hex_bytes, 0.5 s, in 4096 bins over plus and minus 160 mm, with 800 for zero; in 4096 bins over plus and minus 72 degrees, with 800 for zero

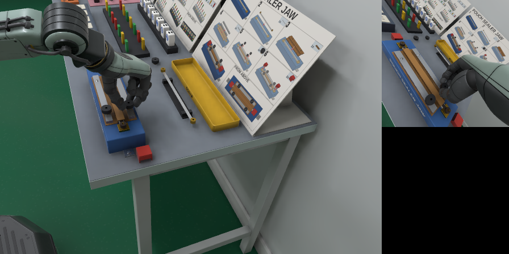R -122 483 602, 0 100 0, 69 0 72, 14, tips 19 41 148, 30 72 149, 8 75 150, -14 52 67. Base. Camera 1361, 5 68 73, 100 -7 0

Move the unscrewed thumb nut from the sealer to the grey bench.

7EE7FF7F980B800376FFF7F77DC811802812807800800800800800800800800800
